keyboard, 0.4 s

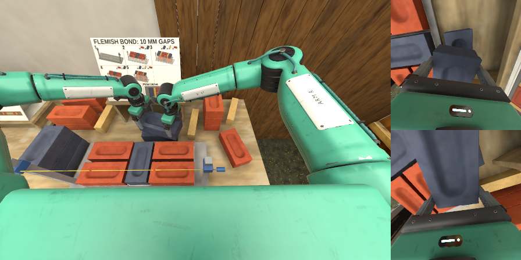R -109 551 391, -1 100 0, 30 0 95, 102. L -262 550 440, 0 100 0, 30 0 95, 102. Base. Head -1 56. Camera 735, 0 83 56, 100 0 0

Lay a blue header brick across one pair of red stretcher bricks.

R> d16 r13 s51 e16 x10 L> d36 r13 s12 e16 x10
